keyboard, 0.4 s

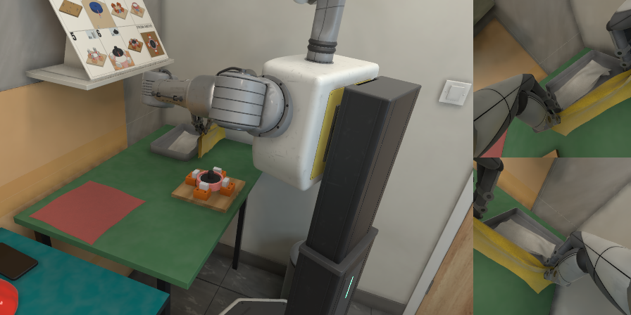R -22 564 1460, 0 100 0, -94 0 35, 0, tips 17 39 135, 26 53 136, 4 52 135, -11 47 60. L -92 550 1286, -1 100 0, 94 1 -35, 0, tips 16 -35 134, 25 -50 134, 6 -50 135, -11 -47 60. Base. Camera 696, 5 46 89, 100 -10 0

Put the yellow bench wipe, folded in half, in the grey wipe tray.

R> a24 f5 w14 L> a23 f3 w14
